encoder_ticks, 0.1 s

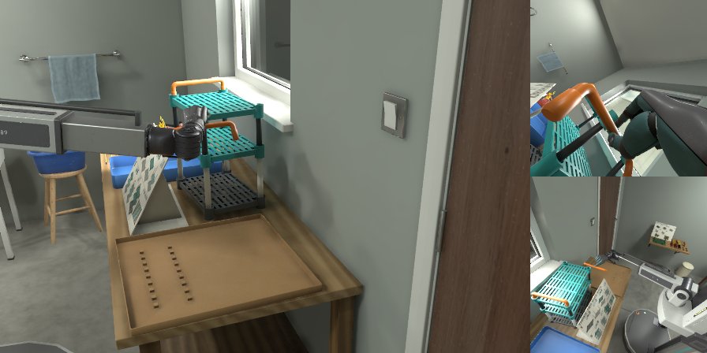R joints 13 84 192 95 -90 -116, 752 78 353, 39 78 -49, -13 58 80, 0, tips 16 35 122, 16 60 122, 7 33 70, -8 29 64, -18 31 56. Torso joints 702. Base. Camera 652 -1383 738, 19 91 -36, 98 -21 -2
2192,3000,192,3132,1029,730,0,16,35,122,16,60,122,7,33,70,-8,29,64,-18,31,56,702,0,0,2048

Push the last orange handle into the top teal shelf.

2167,3011,223,3241,1046,782,0,17,49,116,18,49,119,7,33,70,-9,29,62,-17,31,57,702,0,0,2048
